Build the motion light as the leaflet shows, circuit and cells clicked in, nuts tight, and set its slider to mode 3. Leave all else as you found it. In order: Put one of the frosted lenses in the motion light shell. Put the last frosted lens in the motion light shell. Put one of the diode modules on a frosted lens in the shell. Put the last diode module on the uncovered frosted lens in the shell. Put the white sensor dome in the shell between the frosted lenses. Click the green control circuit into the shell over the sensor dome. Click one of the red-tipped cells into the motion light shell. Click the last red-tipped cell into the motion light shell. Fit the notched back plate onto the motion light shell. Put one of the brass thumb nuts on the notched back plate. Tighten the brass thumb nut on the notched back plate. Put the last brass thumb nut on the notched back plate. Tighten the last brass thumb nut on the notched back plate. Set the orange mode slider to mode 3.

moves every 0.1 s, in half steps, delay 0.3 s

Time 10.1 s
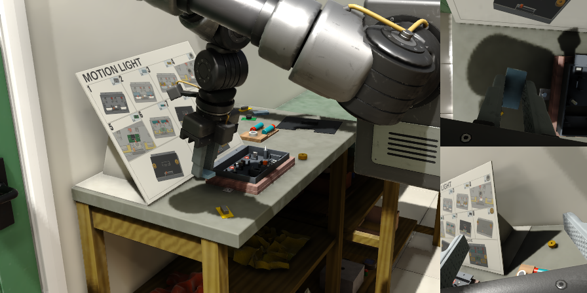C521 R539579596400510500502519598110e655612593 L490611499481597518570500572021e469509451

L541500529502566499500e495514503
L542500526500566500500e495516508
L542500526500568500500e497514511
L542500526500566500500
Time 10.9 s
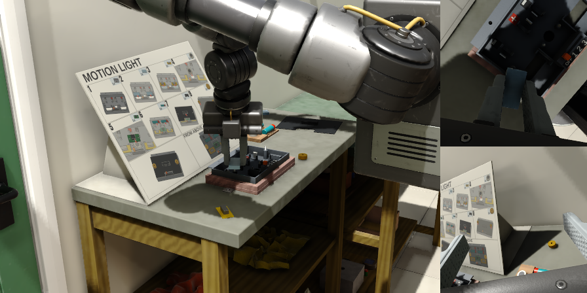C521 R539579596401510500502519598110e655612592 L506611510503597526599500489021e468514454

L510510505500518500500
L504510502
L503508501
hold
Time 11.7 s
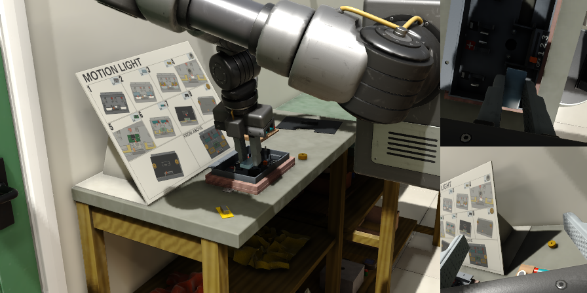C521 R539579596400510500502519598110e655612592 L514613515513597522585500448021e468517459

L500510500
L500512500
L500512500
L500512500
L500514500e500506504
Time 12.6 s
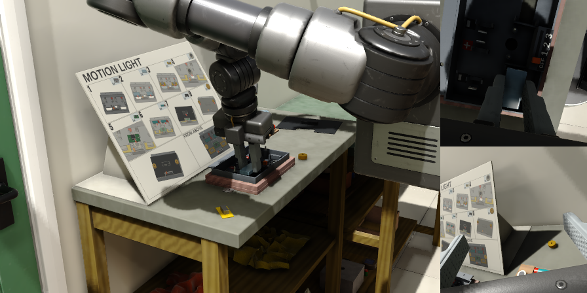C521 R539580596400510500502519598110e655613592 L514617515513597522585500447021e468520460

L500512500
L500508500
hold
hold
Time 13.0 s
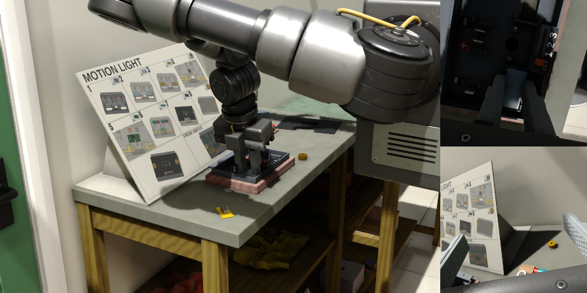C521 R539579596400510500502519598110e655612593 L514621515513597522585500447021e468523461

L500502500500500500510
L500502500500500500506
hold
hold
R499502503501500497460 L500496500
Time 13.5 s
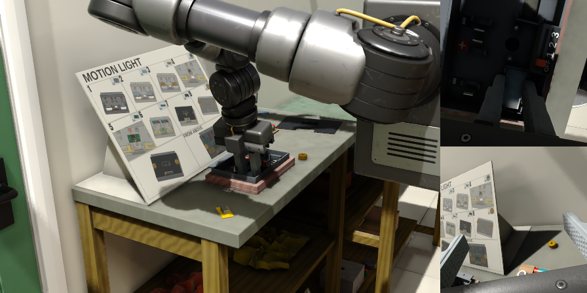C521 R539579596400510500502519598110e655613593 L514621515514597522585500447021e468523461

R493516516502496487460 L502478499
R485532533505492474460 L499460498
R475552552508486458460 L489446490
R471568569511482444460 L476444479
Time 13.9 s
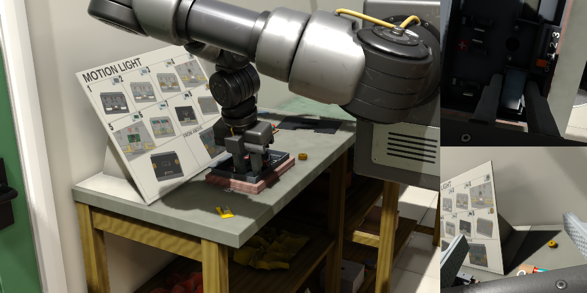C521 R538580596401511500502519598110e655612593 L514622515514597522585500447027e468524461

R471574580514482438462 L454448462
R472576585515482435500 L438456447e483470405
R473572579517482436500e384410556 L430462437e485476397
R474566577518482440500e382404545 L430464437e489480397
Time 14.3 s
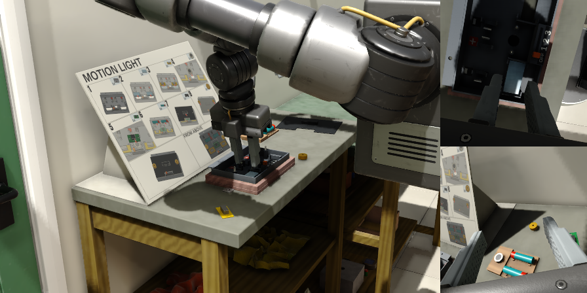C521 R535588604405532494498515599067e649597608 L513613514513597522585501447027e468516455

R481560572518484445500e391404533 L429462440e495484398
R483552561516486453500e402412519 L429462440e500486400
R487536545514490466500e425430508 L430460437e505488404
R491522531510494478500e448452503 L429460436e508492409
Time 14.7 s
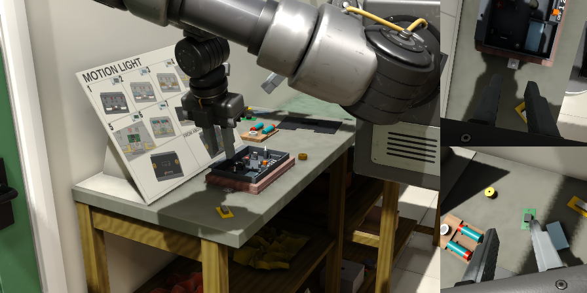C521 R528606623434575488488506599036e627578620 L498603502514596523585500447027e464511435

R495510515507498489500e472474500 L429460436e512494416
L430460437e516494425
R497500499 L431460439e518494433
L432462441e518496440
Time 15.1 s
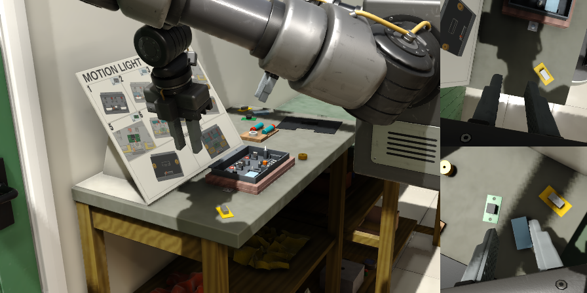C521 R526614634457590491481501598036e611563623 L483595489514596523585500447027e465508414

L439468448e515496458
L448472456e513494471
L464480468
L476486479
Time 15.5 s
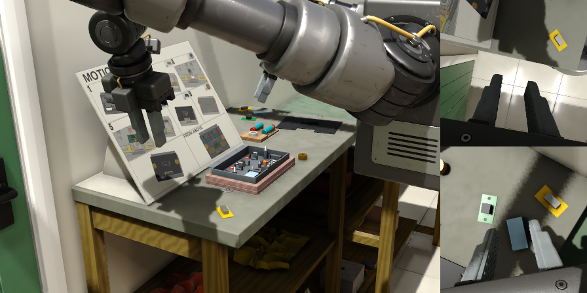C521 R525614634459591492481500598036e610562623 L468586476514596523585500447027e469508399

L489494490
L496498498
hold
hold
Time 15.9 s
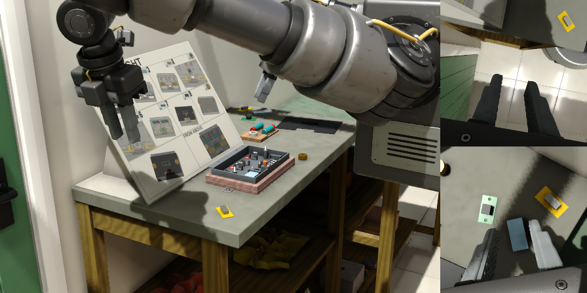C521 R525614634458591492481500598036e610562623 L460582468514596523585500447027e471507394

R501516502e503500501
R501532502e505502501
R501536502e510502501
R503530501e508502502
R501524502e507502500
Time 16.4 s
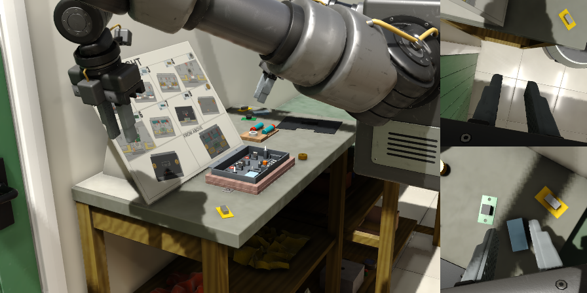C521 R525615634458591492481500598036e610562623 L459581468514597522585500447027e471507394

R500520500e503500501
R502512499e498502501
Re500504500
hold
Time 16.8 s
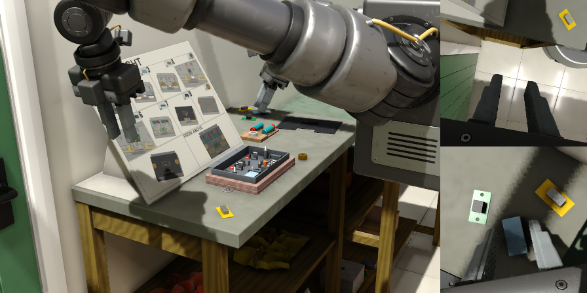C521 R525622635458591492481500598036e611562623 L459582468514597522585500447027e471507394

R500500500500500500482
hold
hold
hold
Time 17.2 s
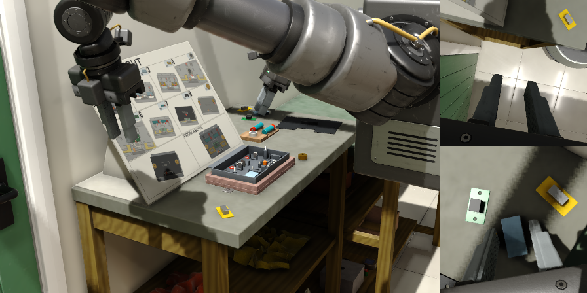C521 R525624635459591492481500598036e612563623 L459582468514597522585500447027e471507394

R500494500
R500476500500500500496e500478504
R500454496e500462507
R500442477500496500500e502452508
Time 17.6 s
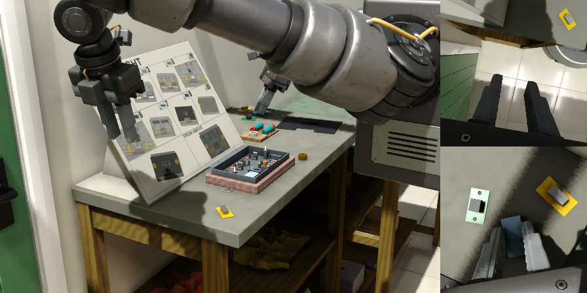C521 R525624635459591492481500598021e612563623 L459582468514597522585500447027e471507394

R500444453500490500500e509446507
R499464424500482500500e508454505
R500486402497474499500e502468503
R499498386497472499500
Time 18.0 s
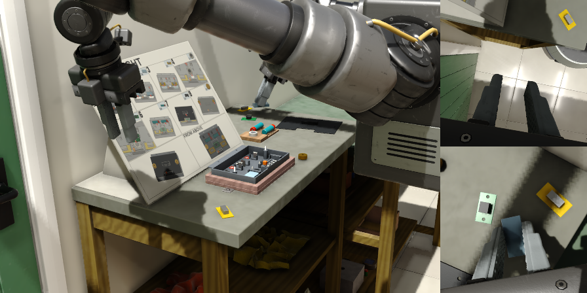C521 R525618634459591492481500598021e612557624 L459582468514597522585500447027e471507394

R502500382498472501500
R499498382500472500500
R499500382500470500500e469490495
R500500383500470500500e464486494
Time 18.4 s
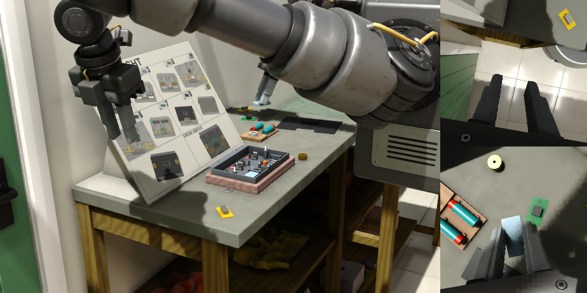C521 R525611614461591485465500594021e613550624 L459582468514597522585500447027e471508394

R500500383498472501500e459492494
R501502381497472499500
R501498385497472499500
R501498385500472500500
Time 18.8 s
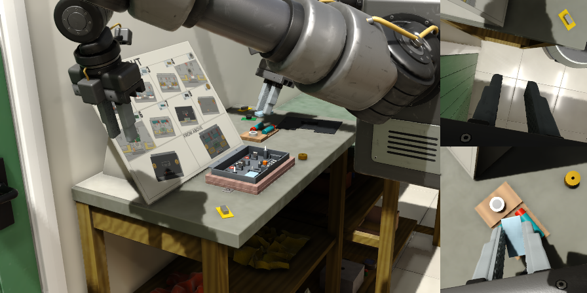C521 R525611590464591478447499585021e608548623 L459581468513597522585500447027e471506394

R502500382500472500500
R502498382500472500500
R500500388498472501500
R501500401498474501500
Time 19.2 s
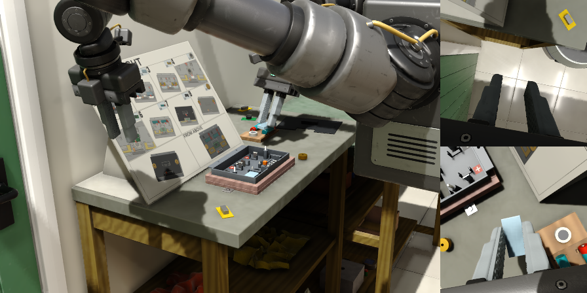C521 R525611565469591471431500572021e596549620 L459581468513597522585500447027e471507394

R502502417499478498500
R501510443500486500500
R500520469
R500520488
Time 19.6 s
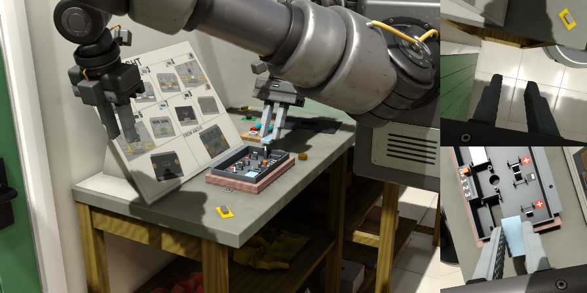C521 R526611545475591466419500559021e580550614 L459582468514597522585500447027e471507394

R501512497
hold
hold
R500500500
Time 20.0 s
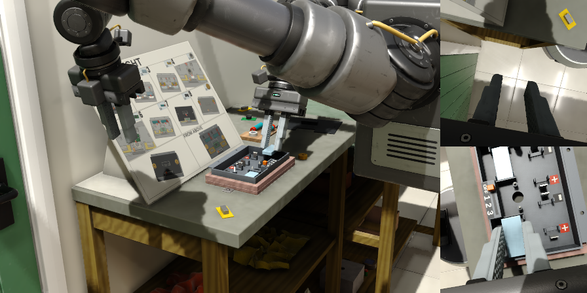C521 R526614534478591464415500552021e574552610 L459582468514597522585500447027e471507394

hold
hold
R500504500
R498508501
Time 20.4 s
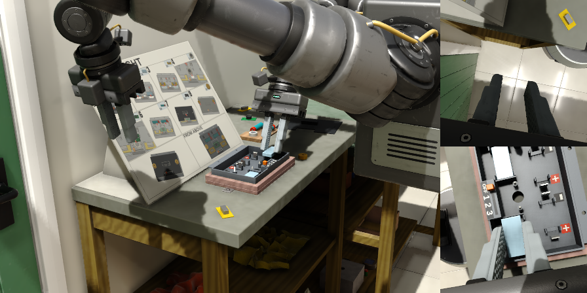C521 R526615534478591464415500552021e574553610 L459582468514597522585500447027e471507394

R498512501
R500514500
R502516499500502500500
R503516501
R501516502
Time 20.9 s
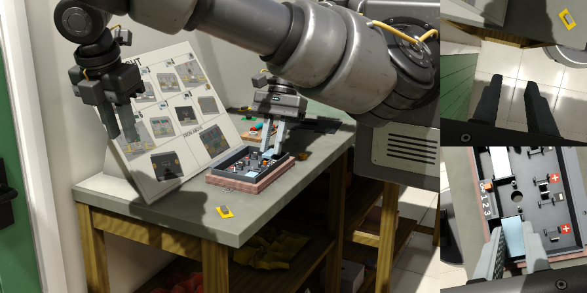C521 R525617534478591464415500552021e574554609 L459582468514597522585500447027e471507394

R500514500
R500510500
hold
hold
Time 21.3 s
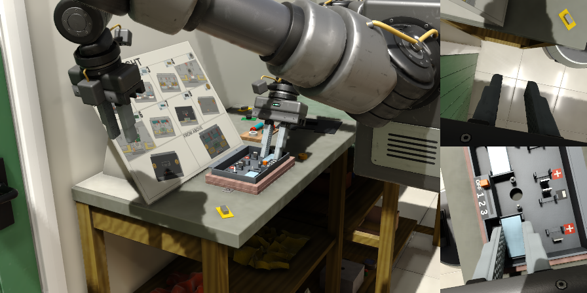C521 R526620534477591464415500553021e574556609 L459582468514597522585500447027e471507394

R500502500500500500510
R500502500500500500506
hold
hold
R500488500
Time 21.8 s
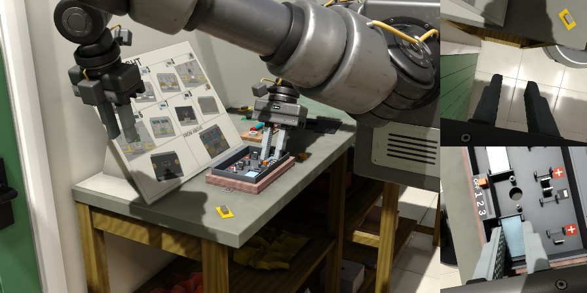C521 R525621534477591464415500553021e574557609 L459582468513597522585500447027e471507394

R501466502e499466503
R499452514498500501500
R496452535497502502500
R494468564495504503500
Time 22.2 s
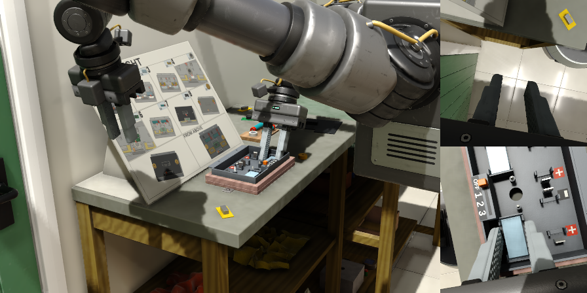C521 R525621534478591464415500553027e574557609 L459582468514597522585500447027e471507394

R492486591493506504500
R490498608491506505500
R490502611491508505500
R488504612491508505500
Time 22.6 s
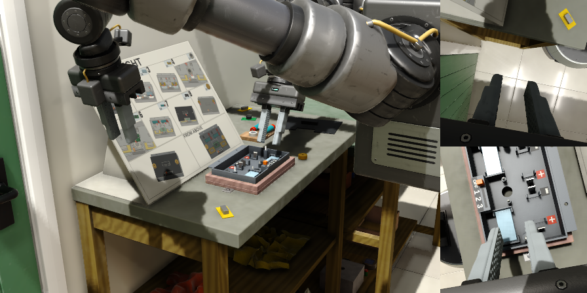C521 R525612541476590463416500554027e580550613 L459582468514597522585500447027e471507394

R488502612491508505500
R490502611492508507500
R490504611492508507500
R488504612492508507500
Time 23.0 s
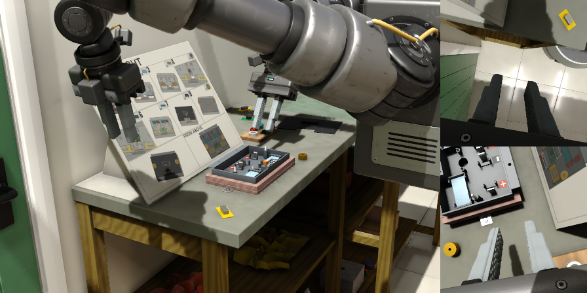C521 R522612564471586459419500558027e597552621 L459581468513597522585500447027e471507394

R487502610492506507500
R488502612494508506500
R488502612494508506500
R488502612492508507500
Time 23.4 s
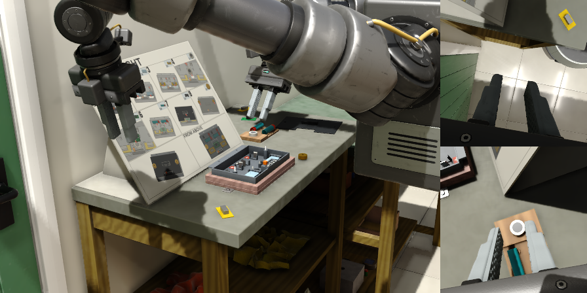C521 R520612587464582455422500563027e606553623 L460581468513597522585500447027e471507394

R487502610492508507500
R488504612494508506500
R488504608494508506500e425472480
R486504602494508506500e409474469
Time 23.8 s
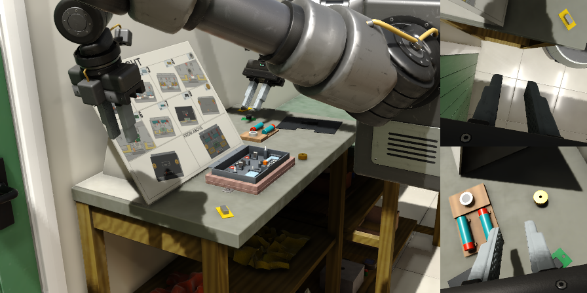C521 R518613611458578452425501566027e605552623 L459581468513597522585500447027e471507394

R488500593497508507500e414492465
R490498573499506505500e429516468
R495500550
R498502527
